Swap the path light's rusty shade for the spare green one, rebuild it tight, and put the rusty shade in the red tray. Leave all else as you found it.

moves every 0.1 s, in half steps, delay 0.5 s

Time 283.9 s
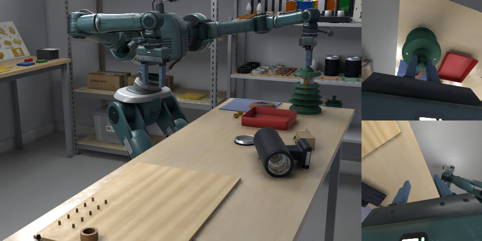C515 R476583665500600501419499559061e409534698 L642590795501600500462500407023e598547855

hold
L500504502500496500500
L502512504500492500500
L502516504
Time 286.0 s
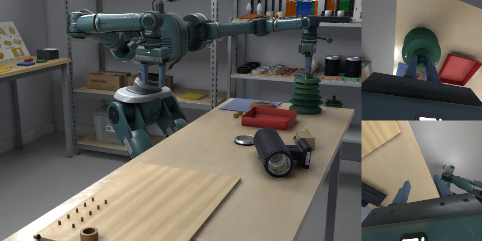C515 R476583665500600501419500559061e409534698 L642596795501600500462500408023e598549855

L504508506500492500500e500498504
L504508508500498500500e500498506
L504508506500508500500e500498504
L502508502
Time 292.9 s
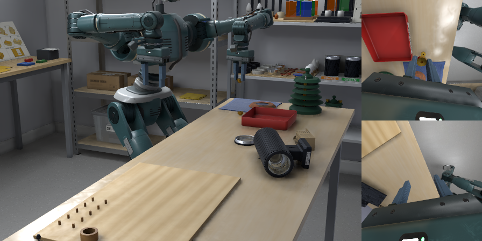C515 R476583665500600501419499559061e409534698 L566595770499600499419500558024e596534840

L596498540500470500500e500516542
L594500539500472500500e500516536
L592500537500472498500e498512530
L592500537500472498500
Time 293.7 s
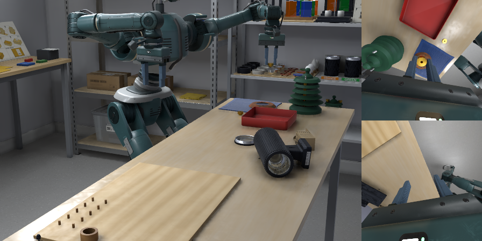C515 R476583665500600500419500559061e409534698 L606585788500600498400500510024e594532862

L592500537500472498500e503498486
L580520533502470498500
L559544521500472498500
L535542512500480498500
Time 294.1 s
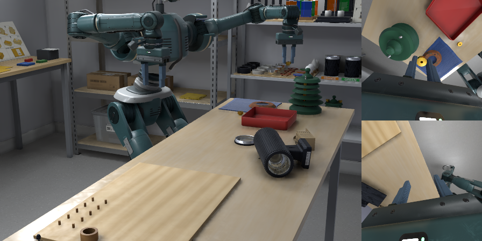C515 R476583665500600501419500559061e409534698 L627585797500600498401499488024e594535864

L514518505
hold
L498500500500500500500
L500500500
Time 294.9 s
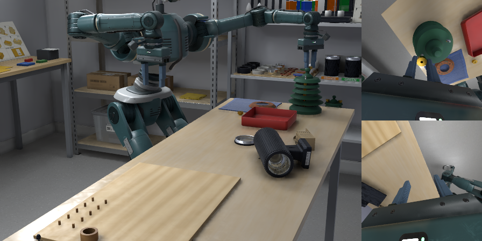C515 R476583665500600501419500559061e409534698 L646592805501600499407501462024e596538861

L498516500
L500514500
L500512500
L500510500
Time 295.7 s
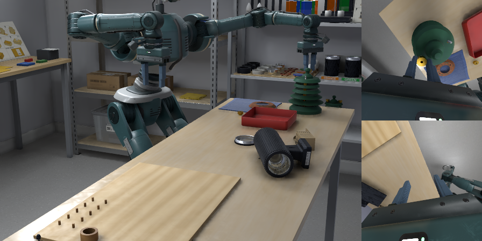C515 R476583665500600501419499559061e409534698 L646596805501600499407501462024e596539861

L500506500
L500512500500508500500
L500510500500550500500
L500506498500594500500e500500498
L500506498500614500500
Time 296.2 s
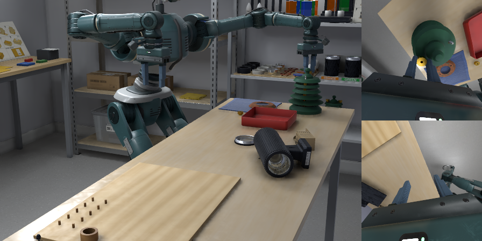C515 R476583665500600501419499559061e409534698 L646597805501600499407501462024e596540861

L500506498500618498500
L500506500500620498500
L500506500500618498500e500502500
L500506498500618498500
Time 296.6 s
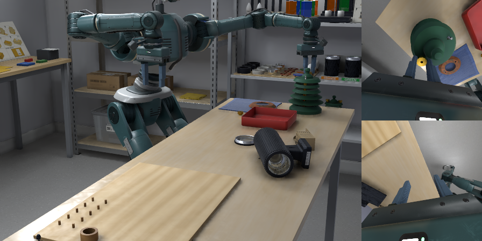C515 R476583665500600500419500559061e409534698 L646598805500600499400500498024e596540861

L500506498500620498500
L500506498500620500500e500502498
L500506498500620500500
L500506498500620498500
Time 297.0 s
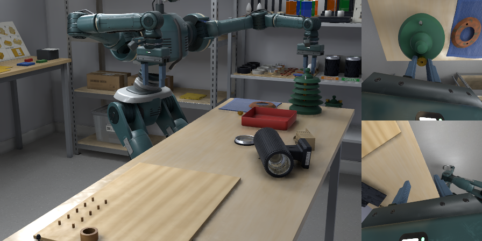C515 R476583665500600501419499559061e409534698 L646598805499600499445500583024e596541861

L500506498498618500500e500502500
L500506498500618500500
L500506498500620498500
L500506498500620498500
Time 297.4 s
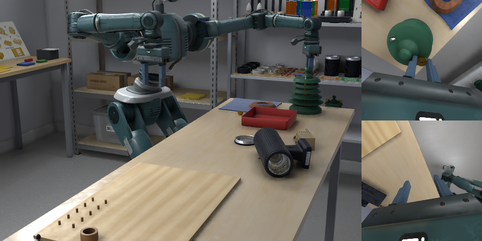C515 R476583665500600500419500559061e409534698 L646598805499600501521500598024e597542860

L500506498500618498500e500502502
L500506498500618498500
L500506498500620498500
L500506498500620498500e500502502
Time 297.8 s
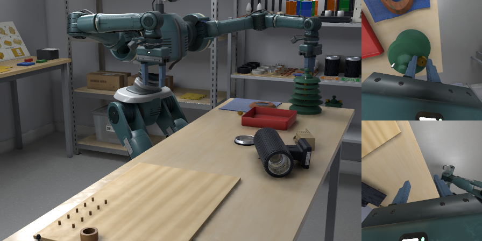C515 R476583665500600501419500559061e409534698 L646598805499600501589500545024e597543860

L500506498500620498500
L500506498500618498500
L500506498498618498500e500502506
L500506498498620498500
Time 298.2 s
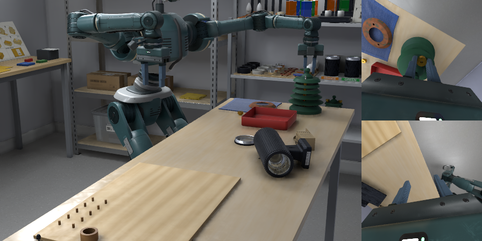C515 R476583665500600500419500559061e409534698 L646598805500600501585501448024e597544860

L500506498500618498500
L496506498500620498500
L496506498500612500500e500502502
L498506498500570500500
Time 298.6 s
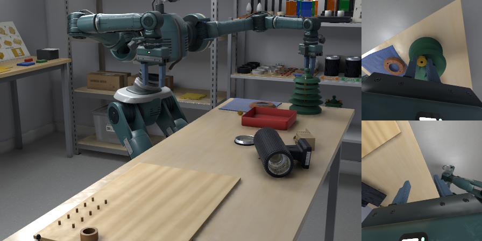C515 R476583665500600501419500559061e409534698 L646598805501600501524501403024e597544861

L498506500502526500500
hold
hold
L498504500502452502510
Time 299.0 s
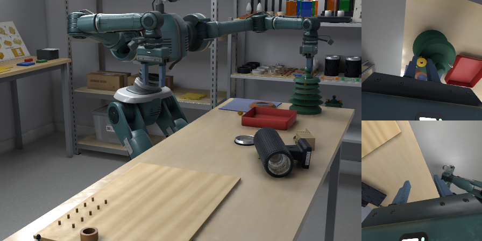C515 R476582665500600500419500559061e409534698 L646598805501600499437500423024e597545862

L498502500502402502506
L498500500502384502500e500492494
L498502496500382502500
L502502496500380502500
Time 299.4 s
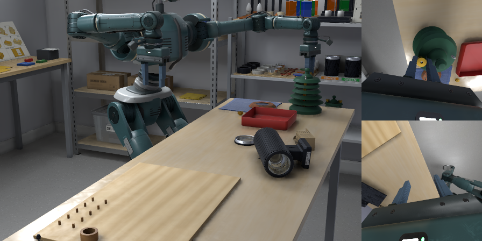C515 R476583665500600501419500559061e409534698 L646598805502600498433500426024e597545862

L504504496500380502500e500496494
L502502498500382500500
L500498500500382500500
L500500502500380502500e500492496
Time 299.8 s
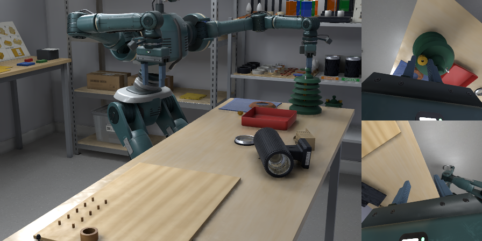C515 R475583665500600501419500559061e409534698 L645598805501600500518500402030e597544862

L500500500500382502500
L498498500500384502500
L500500502500384502500
L500500500500384502500e500494498
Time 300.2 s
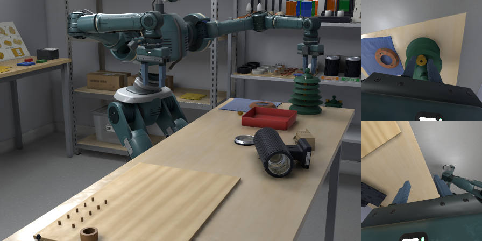C515 R476583665500600501419500559061e409534698 L646598805501600501583500444030e597544861

L500500500500382502500
L500498500500382502500
L502500498500384500500
L502502498500382502500e498492500
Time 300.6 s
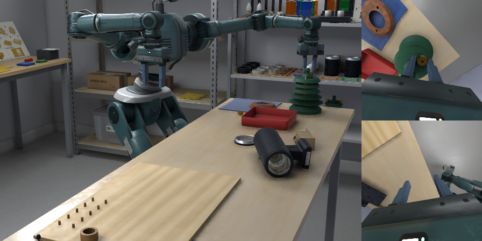C515 R476583665500600501419499559061e409534698 L646598805499600501592500540030e597543860

L498500500500382502500
L502500498500384500500
L502502498500382502500
L500500500500382502500e498494502
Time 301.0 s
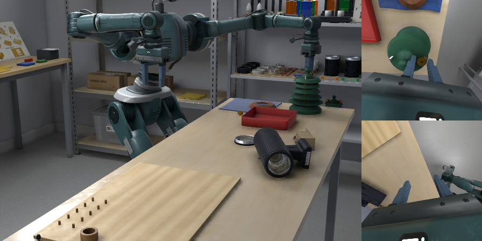C515 R476583665500600501419499559061e409534698 L646598805499600500537500593030e597542860

L500500502500384500500
L500500500500384500500
L500502500500382502500e498494502
L500502500500382502500
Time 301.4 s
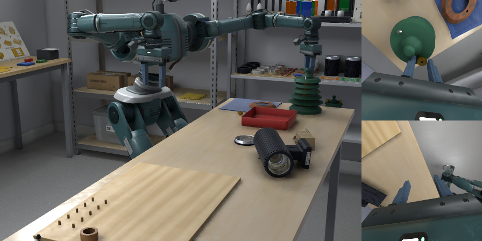C515 R476583665500600501419499559061e409534698 L646598804499600499449500586030e597542860

L500502500500392500500
L500502500500434500500
L500500500500478500500
L500500500
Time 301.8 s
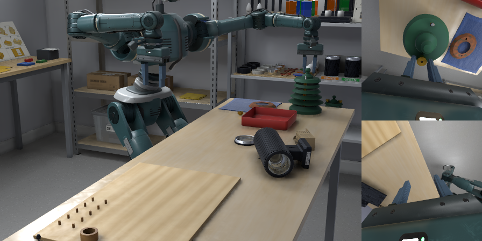C515 R476583665500600500419500559061e409534698 L646598805500600499400500502030e596540861

hold
L500500500500508500484
L500500500500550500500e500498498
L500500500500594500500
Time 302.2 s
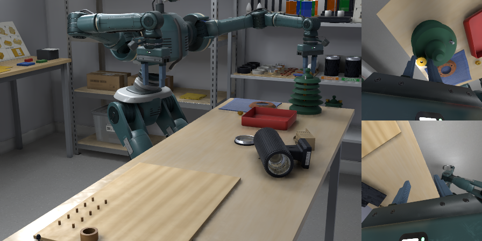C515 R476583665500600501419499559061e409534698 L646598805501600499407500462030e596540861

L500500500500616498500
L500500500500618498500e500500500
L500500500500618500500
L500500500500616500500
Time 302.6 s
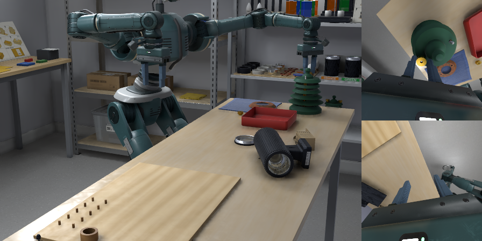C515 R476583665500600501419499559061e409534698 L646598805501600499403500477024e596540861

L500500500500618498500
L500502500498618498500e500502502
L500502498500618498500
L500502498500616498500
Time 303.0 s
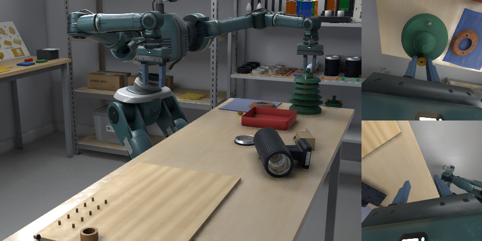C515 R476583665500600501419500559061e409534698 L646598805499600499421500561024e596541861

L500502498500618500500e498500500
L500502498500620500500
L500502498500616498500
L500502498498618498500e500500502
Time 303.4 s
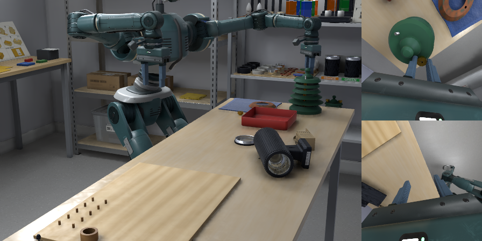C515 R476583665500600500419500559061e409534698 L646598805499600500509500600024e597542860

L500502498498620498500
L500502498500616498500
L500502498500616498500
L500502498500618498500e500500502
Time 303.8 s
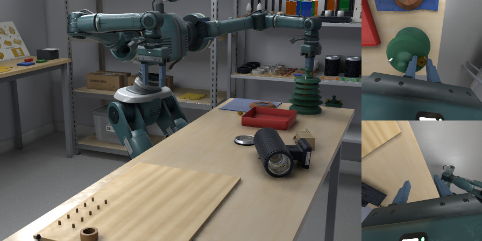C515 R476583665500600500419500559061e409534698 L646598805499600501584500554024e597543860

L500502498500618498500
L500502498498616498500
L498502498498618498500
L498502498498618498500e500500504
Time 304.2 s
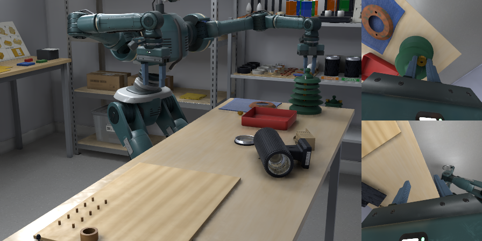C515 R476583665500600501419500559061e409534698 L646598805500600501595501468024e597544860

L498502498498618498500
L498502498500618498500
L498502498500620498500e502502500
L498502498500610500500
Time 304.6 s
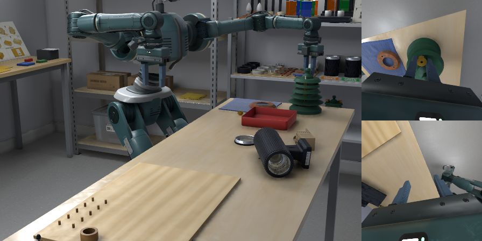C515 R476583665500600501419500559061e409534698 L646598805501600501545501410024e597544861

L498502498500568500500
hold
hold
L498502498502502500500
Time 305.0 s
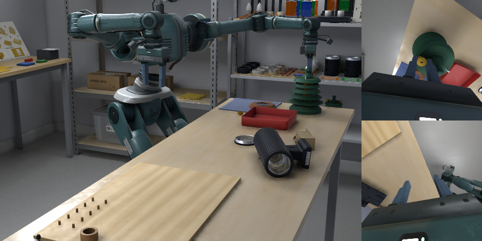C515 R476582665500600500419500559061e409534698 L646598805501600500457500409024e597544862

hold
hold
L498500500500450500510
L498498500500400500506e502494496
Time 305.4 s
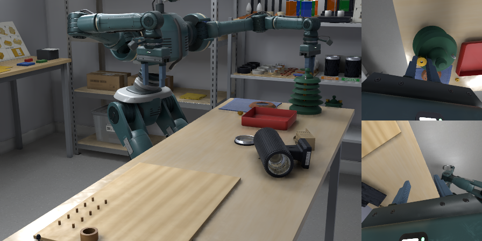C515 R476583665500600500419500559061e409534698 L646598805501600499433500426024e597545862

L500498496500384502500
L502498498502382502500
L502502498502382502500e500494492
L502502500500382500500
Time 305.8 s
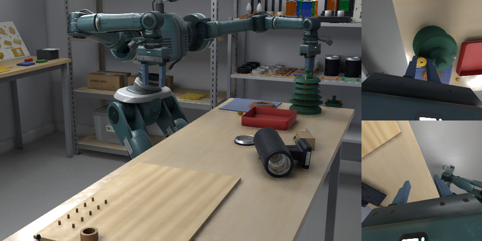C515 R476582665500600500419500559061e409534698 L646598805501600499454500411031e597545862

L500498500500380500500
L500500502500382502500e500496496
L500502500500382502500
L500500500500382500500
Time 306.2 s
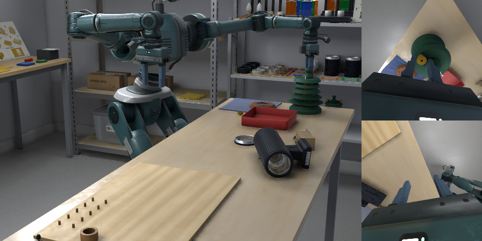C515 R476583665500600501419499559061e409534698 L646598805500600501529501404030e597544861

L500498500500382502500e500494496
L500500500500382502500
L500498500500382500500
L498500500500384502500
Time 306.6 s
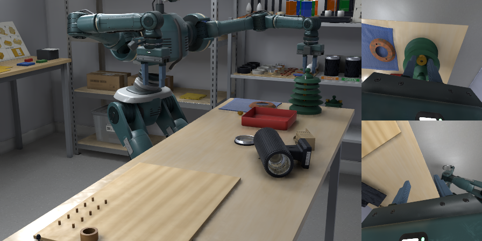C515 R476583665500600501419499559061e409534698 L646598805500600501593500464030e597543860

L500500500500384502500e498494500
L500500500500382500500
L502502498500382502500
L500500500500384502500e500496500
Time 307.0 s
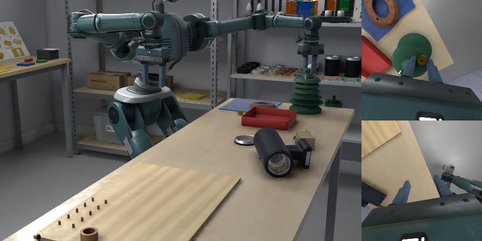C515 R476583665500600501419499559061e409534698 L646598805500600501586500551030e597543860

L500500500500382502500
L500502500500380500500
L500502500500382500500e498494504
L502500500500382502500
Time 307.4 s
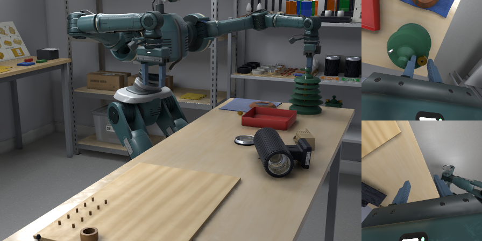C515 R476583665500600501419500559061e409534698 L645597805499600500504500600030e597542860

L500500500500382502500
L500502500500382500500e498494504
L500502500500382500500
L500502500498392502500
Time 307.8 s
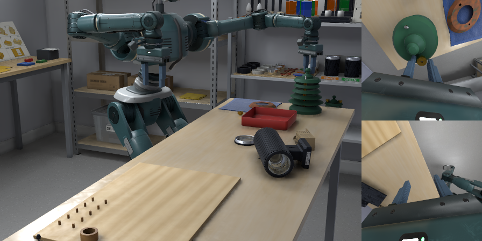C515 R476583665500600501419499559061e409534698 L646598805500600499431500573030e596541861

L500504500500432500500
L500502500500476500500
hold
hold
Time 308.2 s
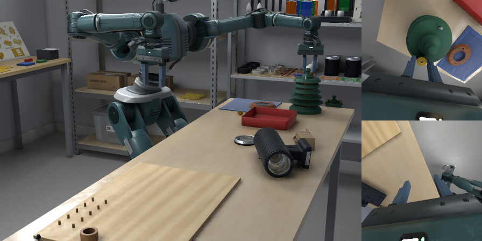C515 R476583665500600500419500559061e409534698 L646598805500600499400500491030e596540861

L502500500500550500484e500496496
L500500500500600498500
L500500500500616498500
L500500502500618498500e502502498
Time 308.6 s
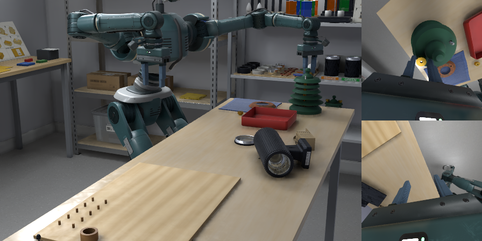C515 R476583665500600501419499559061e409534698 L646598805501600499407500462030e596540861

L500500500500618498500
L500500500500616498500
L500500500500616498500e500502498
L502500500500618498500
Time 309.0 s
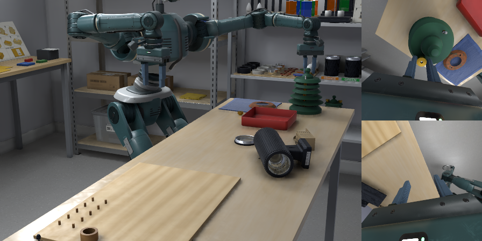C515 R476583665500600501419499559061e409534698 L646598804500600499405500532024e596541861

L502500500500618498500
L502500500498618498500e500500500
L500502498500620496500
L500502498500618498500
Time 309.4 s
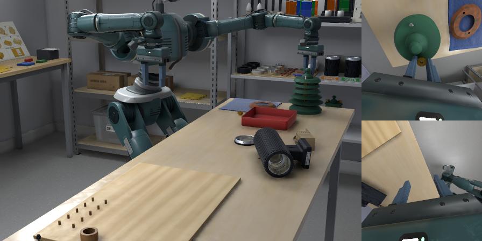C515 R476583665500600501419499559061e409534698 L645598805498600500465500594024e597541860

L500502498500618498500
L500502498500616498500e500500500
L500502498500618498500
L500502498500618498500
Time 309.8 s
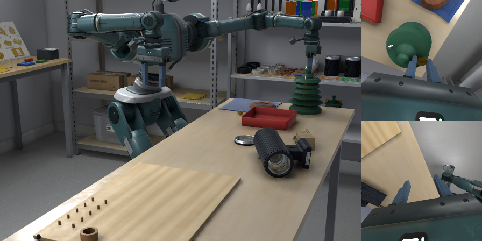C515 R476583665500600500419500559061e409534698 L646598805499600500542500591024e597542860

L500502498500618498500e498500504
L500502498498616498500
L500502498498616498500
L500502498498618498500e500502504
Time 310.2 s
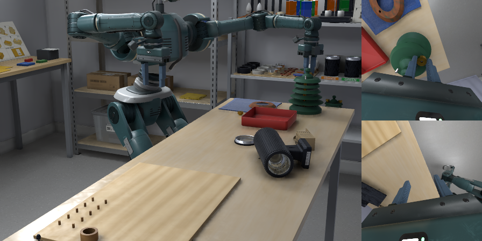C515 R476583665500600500419500559061e409534698 L646598805499600501597501524024e597543860

L498502498498618496500
L498502498498618496500
L498502498498616498500e500502506
L498502498500616500500
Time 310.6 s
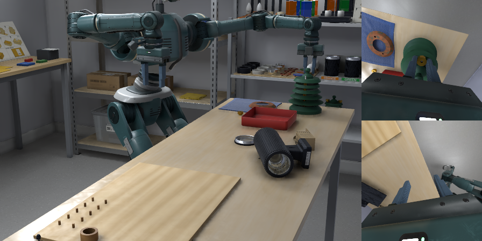C515 R476583665500600501419499559061e409534698 L646598805500600501571501430024e597544860

L498502498500618500500
L498502498500612500500
L498502498500568500500e500500500
L498502498500524500500
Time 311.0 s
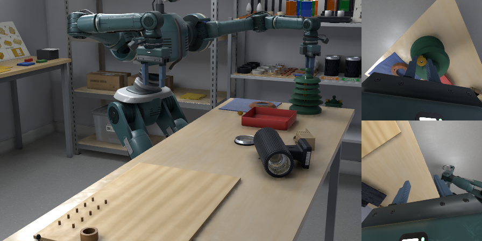C515 R476583665500600501419499559061e409534698 L646598805502600500502500400024e597544861

L498502498500506500500
hold
L498502500500492500510
L498500500500450500506
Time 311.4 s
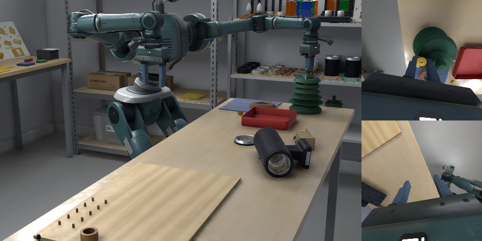C515 R476582665500600500419500559061e409534698 L646598805501600499434500425024e597545862

L496500496500406502500
L500500492500386502500e500494492
L502500498500382502500e500490494
L504502498500378500500
